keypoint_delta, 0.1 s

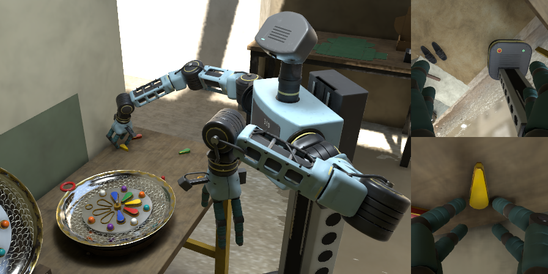R -367 894 1496, -24 94 25, -72 0 -70, 30, tips 19 -23 131, 19 23 131, -19 24 131, -19 -23 131. L 39 586 655, 0 100 0, -27 0 96, 112, tips 19 66 131, 19 -66 131, -19 -66 131, -19 66 131. Base. Camera 919, 0 50 87, 100 -1 0

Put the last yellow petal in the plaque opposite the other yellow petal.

R501501499503500504496500498t500500500i500501501m500500501r500499501 L500500500500500500500500500 B500500500
